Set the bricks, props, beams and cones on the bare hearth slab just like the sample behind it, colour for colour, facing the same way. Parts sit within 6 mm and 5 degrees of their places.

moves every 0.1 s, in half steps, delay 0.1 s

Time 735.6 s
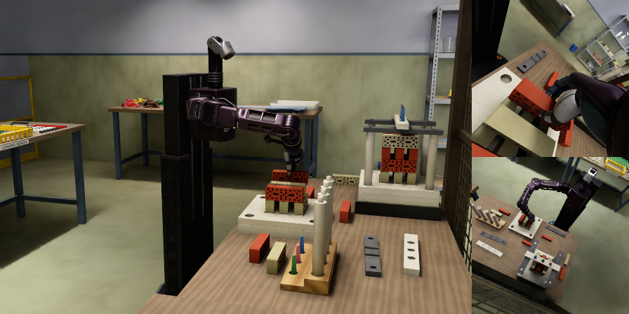C512 R548604664500600500528500596025t513521604i520558605m506558605r492536547l482535543e482551660

R498510504
R500522504
R500528504m499488496
R501526503
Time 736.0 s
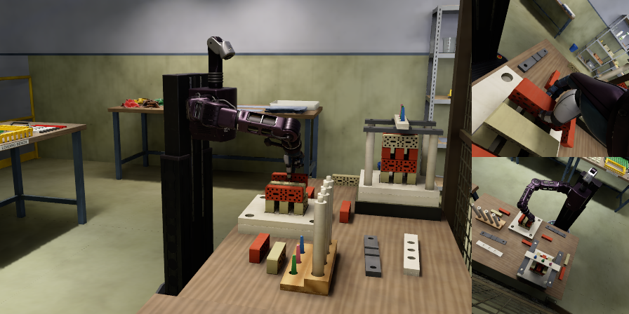C512 R548607665500600500528500596025t513521604i520558605m506558605r492536547l482535543e482552660

R499522502
R499516502
R498508504
hold
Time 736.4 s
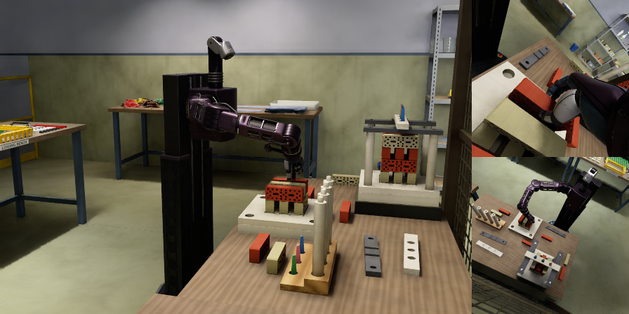C512 R548612664500600500528500596025t513521604i520558605m505558605r492536547l482535543e483555660

hold
hold
R499502502t501513496i499494498m500494498
Rt500501500i500500501m500499500
Rt500498500i500502500m500502500
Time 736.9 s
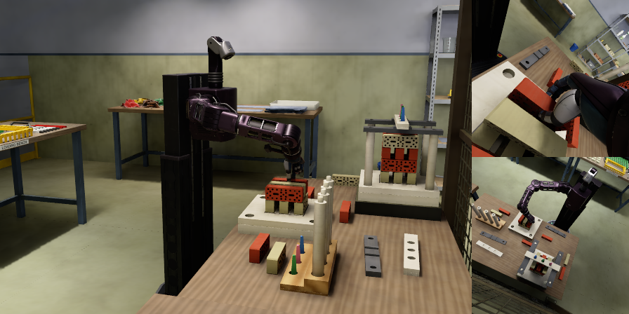C512 R548612664500600500528500596025t512520604i520558605m505558605r492536547l482535543e483555660

Rt500496500i500504500m500504500
Rt500496500i500504500m500505500
Ri500503500m500503500
Ri500501500r500498502l500499503
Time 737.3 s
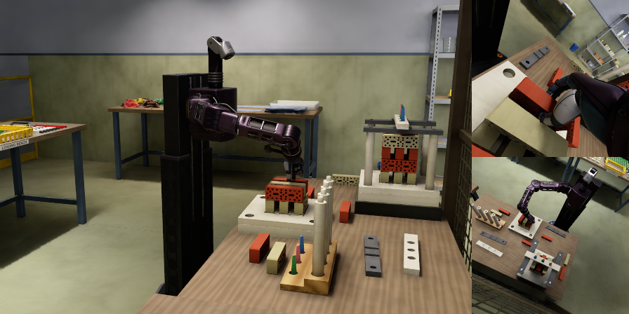C512 R548612664500600500528500596034t512516604i520562606m505563606r492536547l482535543e483555660

hold
R498488504r500500501l500499502
R498472504r500500501
R498450504500502500500r500500501l501500501e492474499
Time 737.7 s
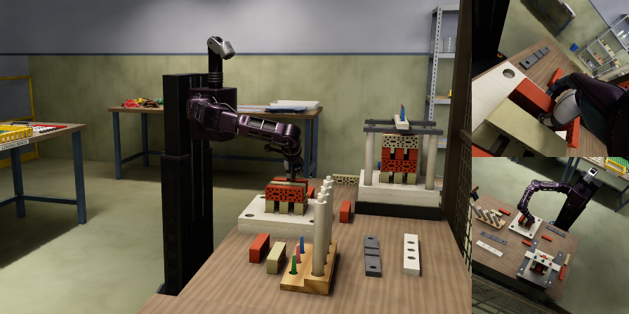C512 R548611665500600500528500596035t512515604i520563605m505563606r492535549l481534545e482555660

R498434504500506500500t500501500r500500503l501499502e490466498
R502432510500512500500r500500503l501499503e486466498
R508444523500522500500r500500503l500499503e479470498
R516466535500532500500e477480497
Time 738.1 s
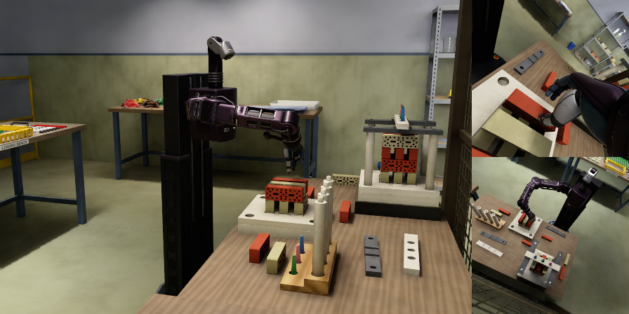C512 R548601665500600500532500595035t512515604i520563605m505563606r492535552l482533547e480550660

R519492543500538500500r500500502
R522510546500540500500l500500501
R521520548500540500500
R522526550500540500500r500499501
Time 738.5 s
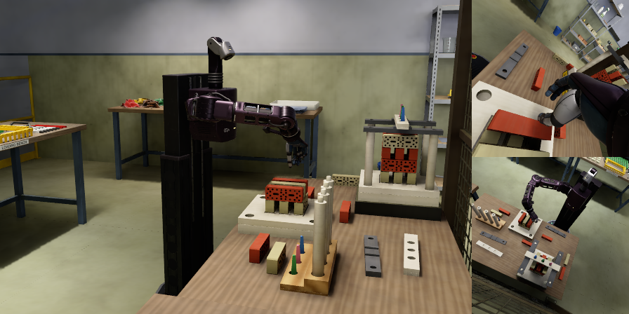C512 R552599673499600500556501583035t512516604i520563605m505563606r492535554l482533549e477547659

R524528551501540498500
R524530551501542498500e504490502
R522528550499540497500e509482504
R522528550498540499500e518474508
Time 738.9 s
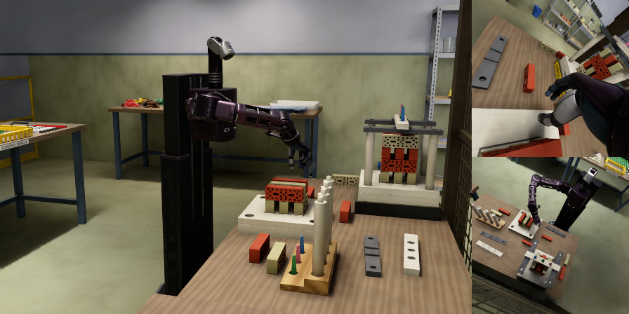C512 R556604683499600500576501565035t512516604i520563605m505563606r492534555l482533550e476546659

R522528550500540500500e528478510
R522530550500542500500e534478512
R522530550501540498500e538486514
R522528550501540498500e538502512
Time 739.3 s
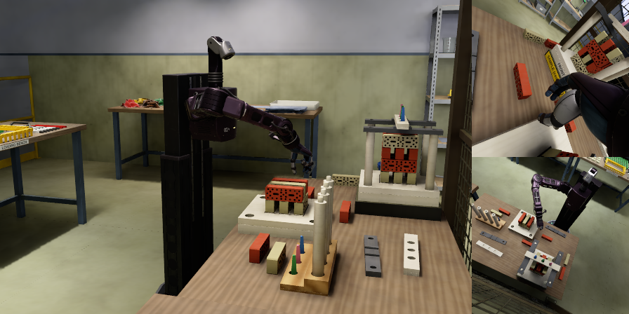C512 R561610692499600499591501542035t512516604i520563605m505563606r492534555l482533550e481542661

R522528550500540500500e541518511
R524528551500540500500
R524530551501542498500
R525528549501542498500
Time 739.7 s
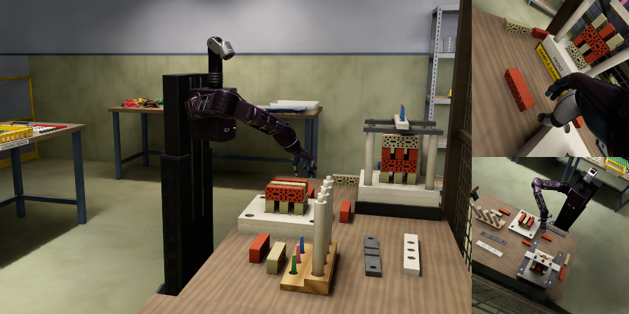C512 R565616701499600500598501517035t512516604i520563605m505563606r492534555l482533550e490544664

R523528549499542497500
R525528549499542497500
R524530551501540498500
R522528546500536500500
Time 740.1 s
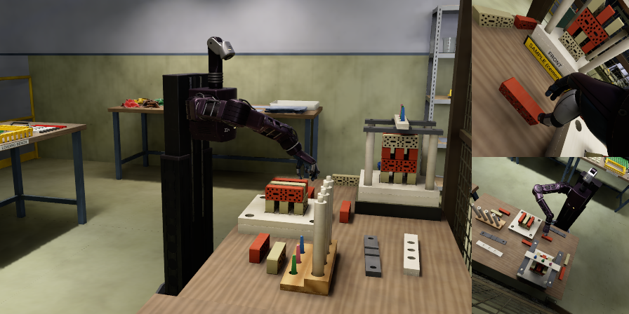C512 R570622711500600500599500489035t512516604i520563605m505563606r492534555l482533550e500552668

R515522537500530500500e547520533
R511512526498520499500e533512525
R505504515498510499500e515502511
hold
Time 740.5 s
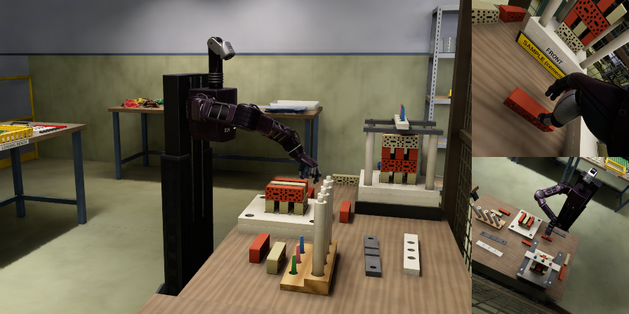C512 R573626717500600500596500472035t512516604i520563605m505563606r492534555l482533550e509557674

R499500502500500500500
hold
R499500502
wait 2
R499514502t500495500i500505500m500505500
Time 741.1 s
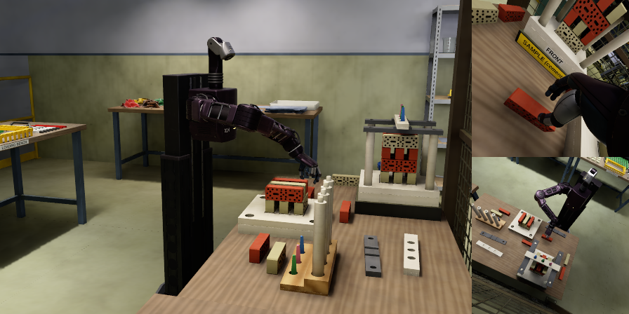C512 R573626717500600500596500471035t512516604i520563605m505563606r492534555l482533550e510558674

R499530502
R499546502500498500500
R500546500
R499540502
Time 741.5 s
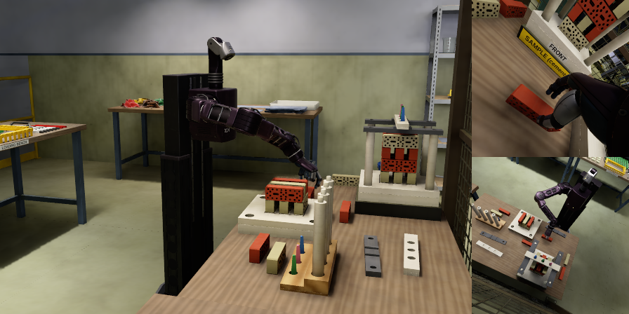C512 R573632717500600500596500472044t512511604i520567605m505568606r492534555l482533550e510561675

R499530502
hold
hold
R499500502
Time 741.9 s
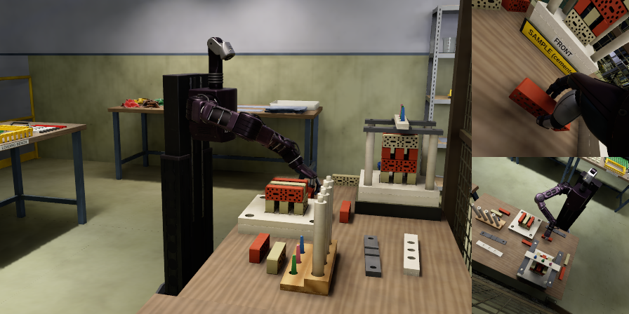C512 R573637717500600500596500472044t512511604i520567605m505568606r492534555l482533550e510566675

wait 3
Rt500513500i500488500m500488500
Rm500487500
Rt500512500i500488500m500487500
Rt501505499i499497499m500498498
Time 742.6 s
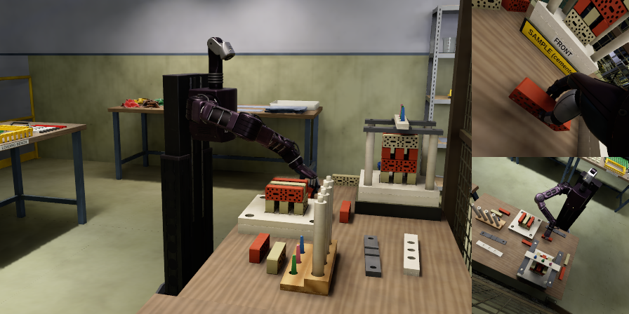C512 R573637717500600500596500472027t512520605i521559606m505559606r492534555l482533550e510566675

Rt502515495i498493497m500494496r500500498l501501498
Rt503526491i498489496m499490495
R498486504t503525491i499488496m499489495r500500497
R498466504t503525491i499485496m499487495l500500498e503472499
R492442499500500500500r500500498
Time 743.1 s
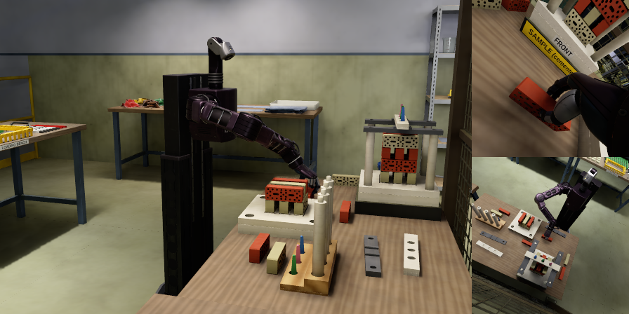C512 R573637717500600500596500472025t513521604i520558605m505559605r492534553l482534548e510566675

R479426489t502525491r500500498l500500498
R462418476i498486496r500500498l500500498
R447416461
R438418452r500500498l500501498e423438457
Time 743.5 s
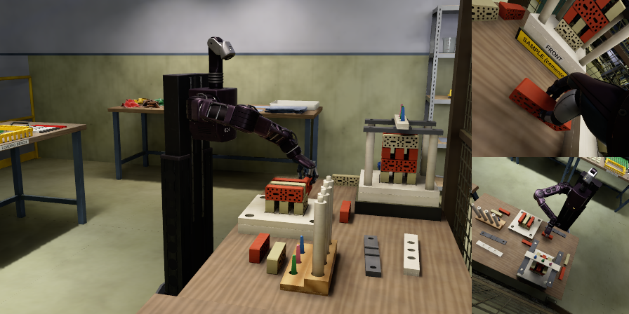C512 R569625714500600500596500472025t512521604i521558605m505558605r492534551l482534546e506557671

R432420450
R430422449
R430422445r500501499l500501499
R432428439
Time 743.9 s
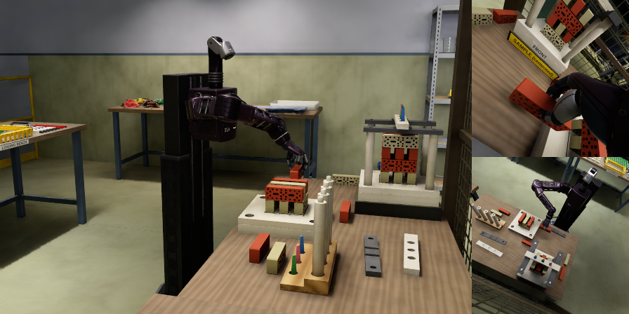C512 R558611706500600500596500472025t512521604i520558605m505558605r492533549l482534544e489546663

R435434432
R439444423499498502500
R446454412m500488496r499501499e383498495
R452468402e393508501
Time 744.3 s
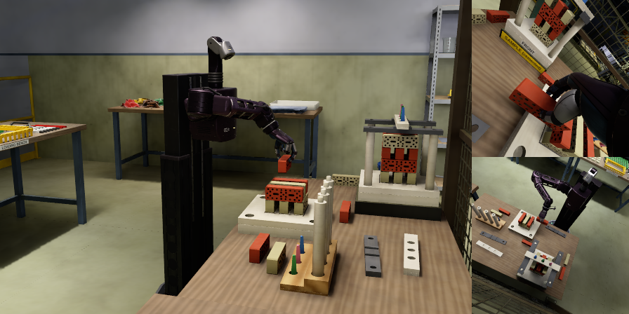C512 R544597691500600500596500473025t512521604i520558605m505558605r492534548l482535543e467542659

R461482397
R468492394
R471496397
R476498412
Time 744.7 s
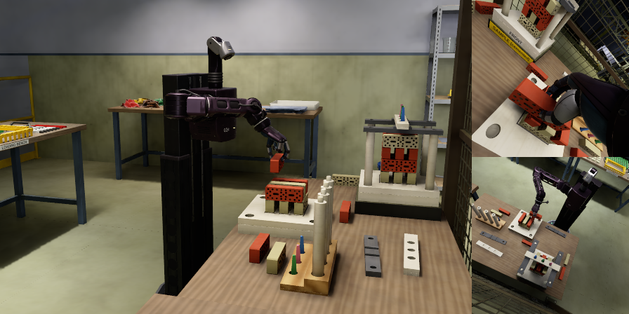C512 R536593671500600500596500473025t512521604i520558605m505558605r491535547l482535543e449545659

R482498434
R489498459
hold
R499496497
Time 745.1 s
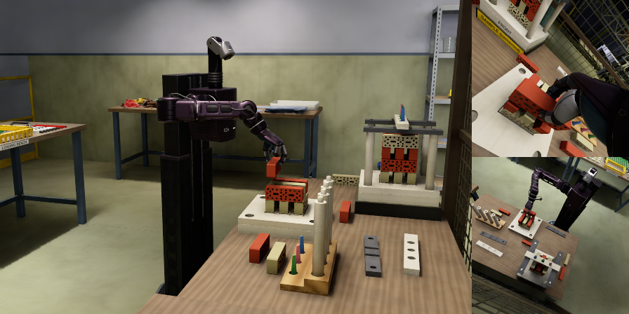C512 R532593657500600500596500473025t512521604i520558605m505558605r491535547l482535543e443548660

R501496503
hold
Rt504526491r500501500
hold
hold
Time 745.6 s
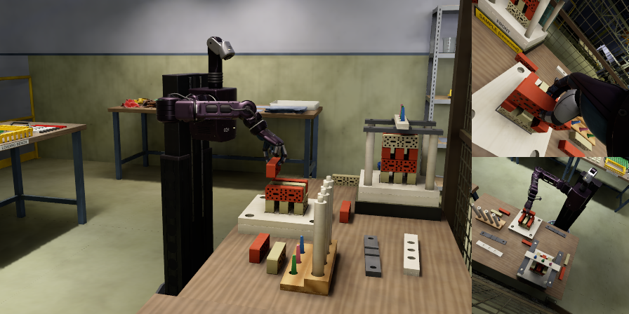C512 R532593656500600500596500473025t512521604i520558605m505558605r491535547l482535543e443548660

R501512503500502500500
R502524501500504500500
R499530502500504500500
R499526502
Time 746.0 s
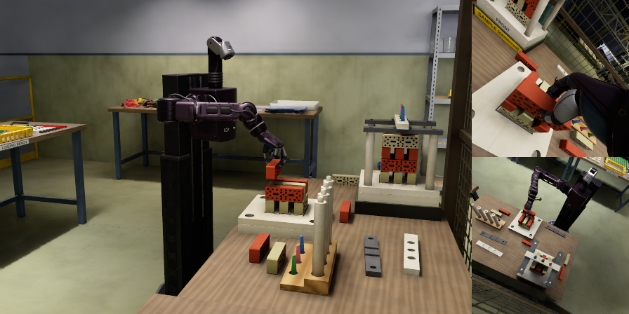C512 R532595656500600500596500472025t512521604i520558605m505558605r491536547l482535543e443548660

R499522502500502500500
R501518503
hold
hold
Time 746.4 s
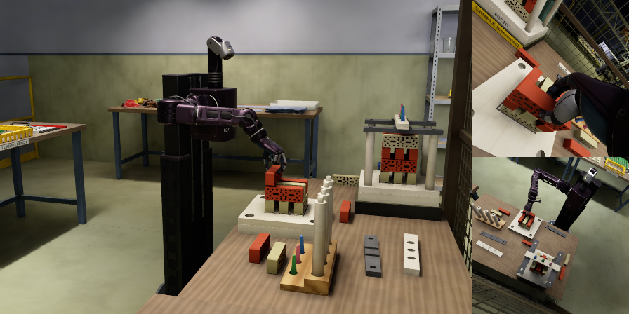C512 R532600656500600500596501470025t512521604i520558605m505558605r491536547l482535543e443550660

hold
R499500502t502514496i499493498m500494498
Rt500499500i500499500m500499500
Rt500498500i500502500m500502500
Rt500496500i500504500m500504500
Rt500496500i500504500m500504500
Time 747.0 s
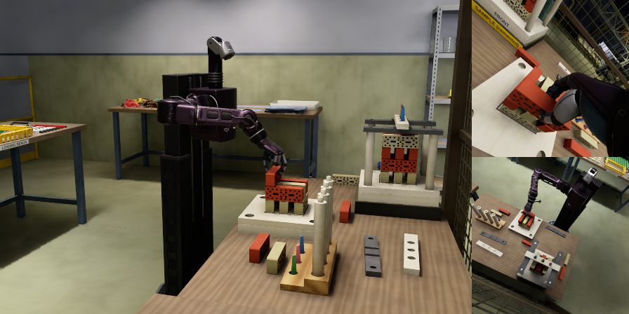C512 R532601656500600500596500470028t512519604i521559605m505560606r491536547l482535543e443550660

Rt500496500
Rt500498500i500501500m500501500r500499504l500500502
Rr500499503l500498504
R501490503t501501500i499500500m500499500r500498505l501498505
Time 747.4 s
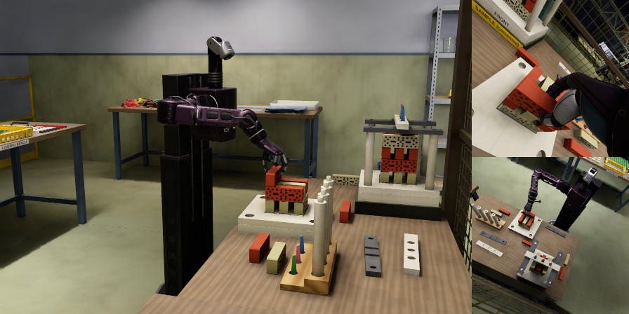C512 R532601656500600500596500470036t512515604i521563605m505563605r491536548l482535543e443550660

R500474504r500499504l500499503
R505452504r500499504
R511436505497500501500r500500502l500500501e506474500
R536440508495500502500r500500502
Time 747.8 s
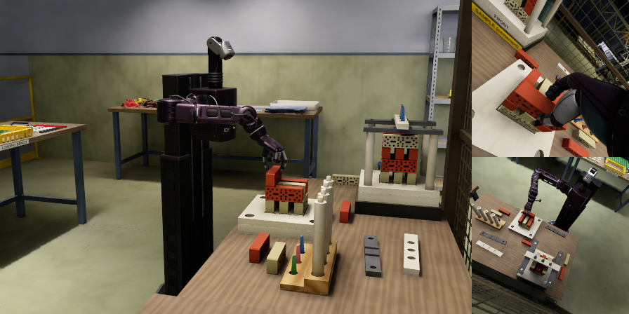C512 R532596656500600500596500470035t513516604i520563605m505562605r491534554l481534548e443549660

R569462516488500504500
R597494521482500506500l501500501
R611520525480500507500
R611538525480502507500
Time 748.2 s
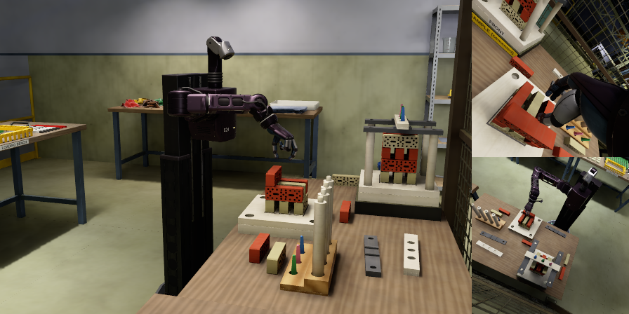C512 R543589658497600494596501470034t513516604i520563605m505562605r491534556l482533549e456542659

R607548523481500505500l500499501e626492516
R604554522481500503500e624504524
R601558523481500503500e623514532
R601562523481500505500e620526539
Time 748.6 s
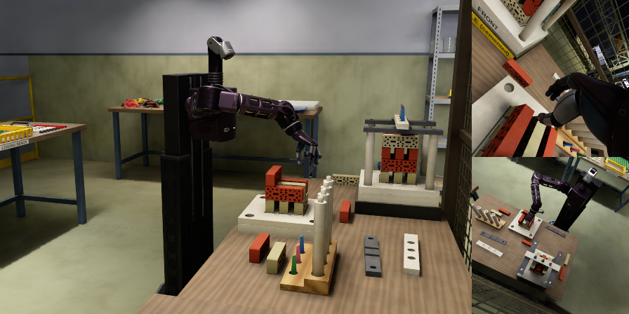C512 R564597662493598481595501470034t513516604i520563605m505562605r491534556l482533550e481539661

R601562523479500504500e616532548
R599560522480500502500e609538556
R599560522481500503500
R587562519483500504500
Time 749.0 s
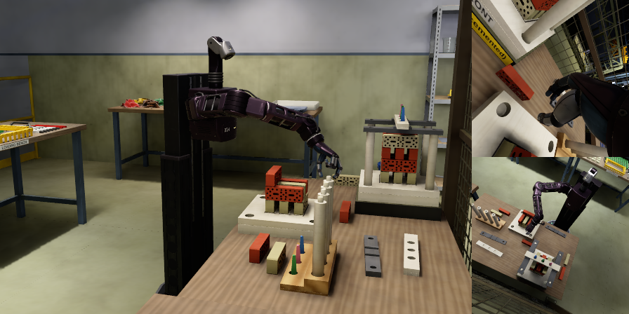C512 R584609665489595469595501470034t513516604i520563605m505562605r491534556l482532550e503545671

R569568516486500503500
R547568511489500500500
R524560506494500500500
R507544503
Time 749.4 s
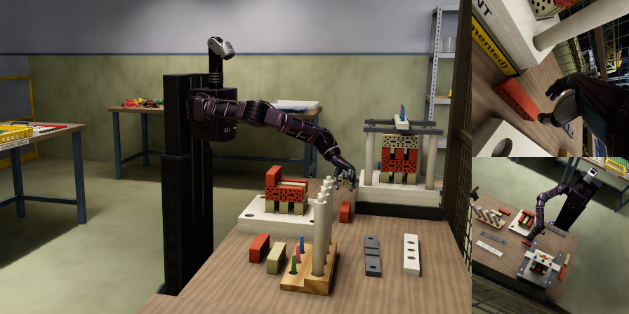C512 R598621668487591461595501469034t513516604i520563605m505562605r491534556l482532550e519556683

R501522503
hold
hold
hold
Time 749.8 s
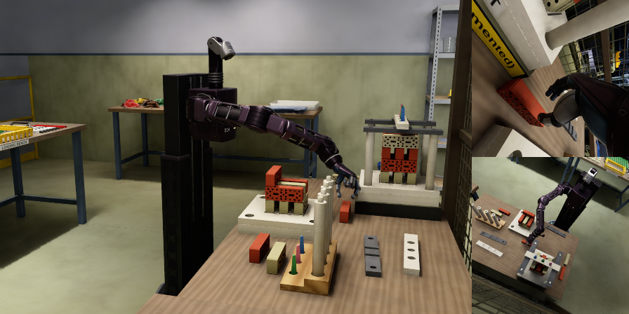C512 R599627668487591460595500469034t513516604i520563605m505562605r491534556l482532550e521560685

hold
hold
hold
R498498499
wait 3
R499514502t500495500i500505500m500505500
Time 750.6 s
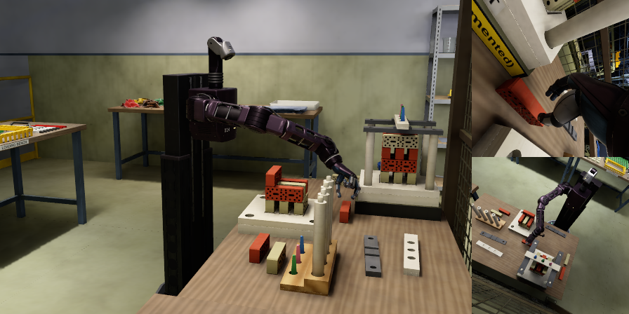C512 R599627668487591460595500469034t513516604i520563605m505562605r491534556l482532550e520560685

R499530502500498500500
R500544500
R500544500i500501500e507526514
R497538501
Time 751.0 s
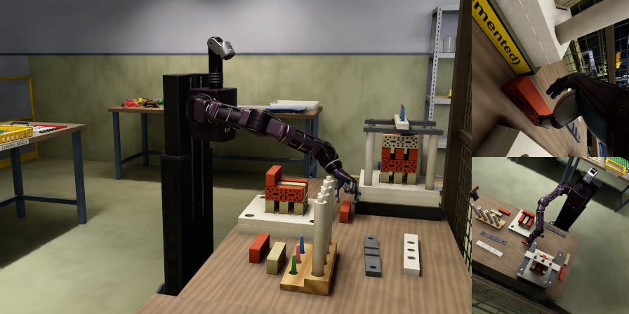C512 R599633667487591460595500470044t513511604i520568605m505567605r491534556l482532550e521564686

R498526504
R498516504
hold
hold
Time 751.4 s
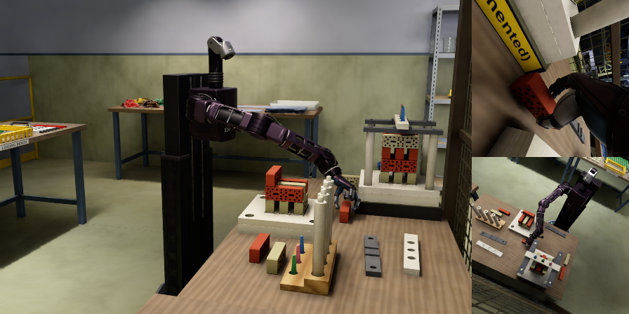C512 R599638667487591460595500470044t513511604i520568605m505567605r491534556l482532550e522567688

hold
R499498502t500512500i500488500m500488500
hold
Rt500512500i500488500m500488500
Rt500499500i500498500m500498500
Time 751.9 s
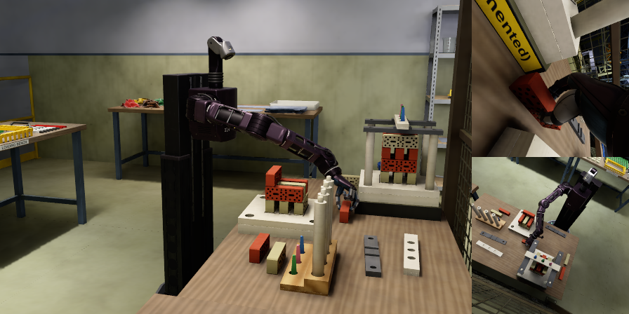C512 R599638667487591460595500470027t513519605i520559606m506558606r491534556l482532550e522567688

Rt501509497i499495498m499495497r500500499l500500499
Rt502520493i499490496m499490495r500500497l501500498
Rt503528490i498487495m499487494
Rt502526491l501501498
R499484502t502526491i498487496m500487495r500500498l501500498
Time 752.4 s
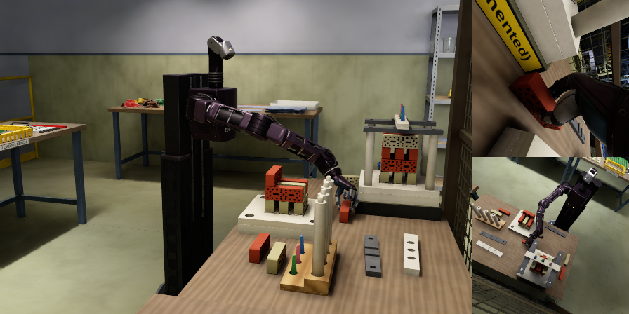C512 R599638667487591460595500470025t513520604i520557605m505557605r491534554l482532549e522567688

R499462502r500500498
R489434500r500500498l500500498
R473414497
R454404492r500500498l500500498
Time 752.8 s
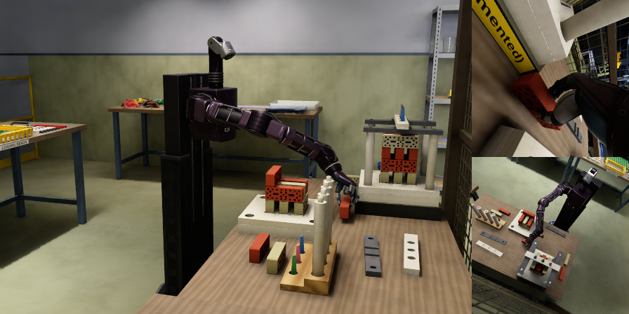C512 R599633667487591460595500470025t513520604i519557605m506557605r492533552l483533546e521563685

R439400485e443420444
R427402483r500500498l500501498e432420446
R421402482e421422450
R416408482
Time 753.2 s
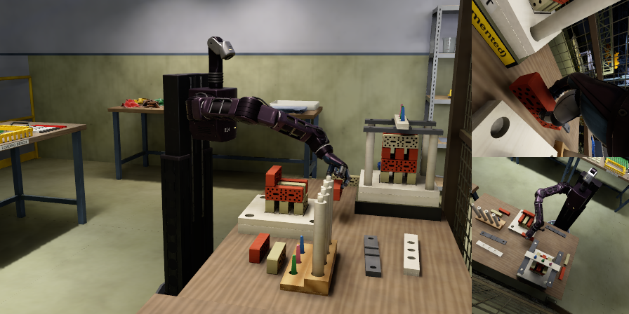C512 R588614664488591460596500470025t513520604i519557605m506557605r492533549l482533544e510549675

R412412478r500501499l500501499
R403426477499498502500
R394442473
R388464473e384484467
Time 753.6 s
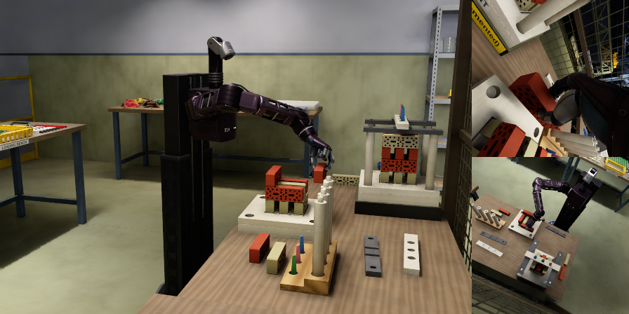C512 R571598660488591460596500471025t513520604i519557605m506557605r492534548l482535543e492538666

R386482472r500501499e383496473
R399494477
R421498482
R452498491
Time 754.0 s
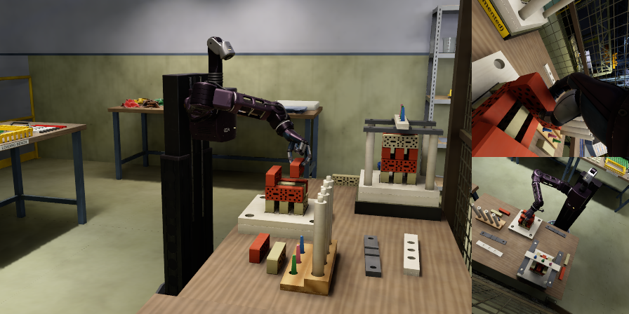C512 R550594654488591459596500472025t513520604i519557605m506557605r492535547l482535543e470537660

R477498497
hold
hold
hold
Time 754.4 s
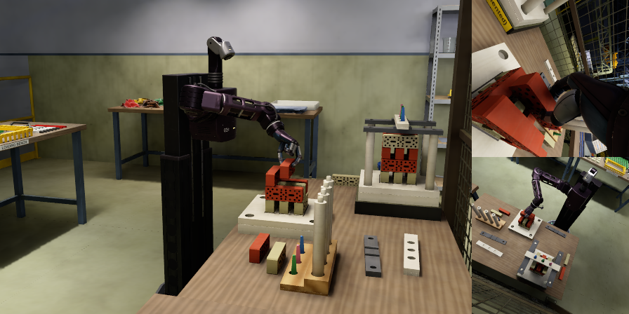C512 R544594652488591459596500472025t513520604i519557605m506557605r492535547l482535543e463538659

R499498502500498500500
hold
hold
hold
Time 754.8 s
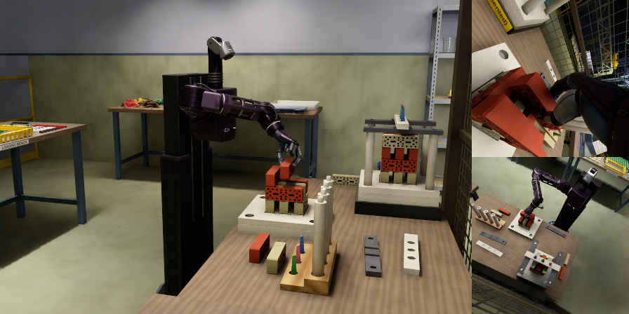C512 R544594652488591459596500472025t513520604i519557605m506557605r492535547l482535543e463539659

R500510504
R502522505
R502530505
R501526503
R500520504
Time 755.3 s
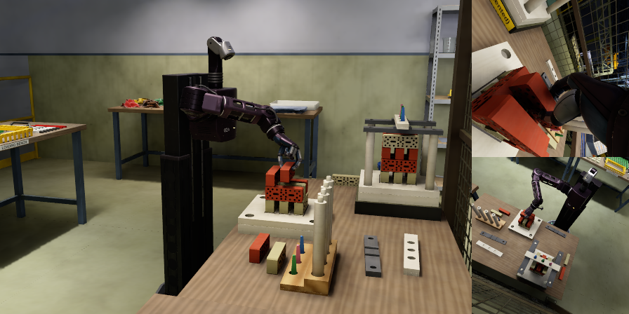C512 R544598652488591459596500472025t513520604i519557605m506557605r492535547l482535543e464540659

R498516504
hold
hold
hold
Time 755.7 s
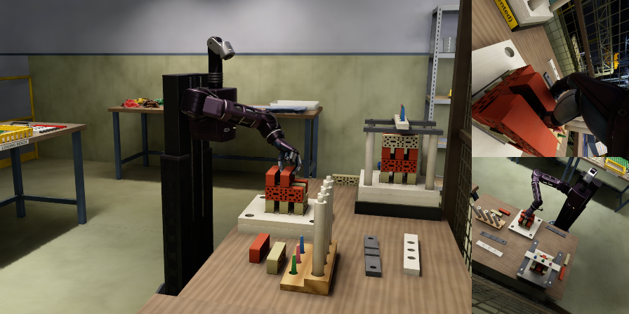C512 R544602653488591459596500472025t513520604i519557605m506557605r492535547l482535543e465542659

R501500503t501514497i500493499m499493498
Rt499500500i500499500m500499500
Rt500498500i500502500m500502500
Rt500496500i499504500m500504500
